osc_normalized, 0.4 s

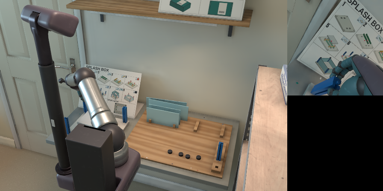R 622 471 138, 3 -2 -100, 100 -3 3, 16, tips 15 33 123, 23 64 125, 6 65 125, -10 43 56, -22 42 51. Base. Camera -816 -474 1202, 80 30 -53, 35 -94 -1

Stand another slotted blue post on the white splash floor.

[0.000, -0.001, -0.045, -0.012, 0.015, -0.001, 0.99, 0.020, 0.087, -0.064, -0.010, -0.057, -0.025, 0.002, -0.053, -0.027, 0.000, 0.000, 0.000, 0.000, 0.000, 0.000, 0.000, 0.000, 0.000]
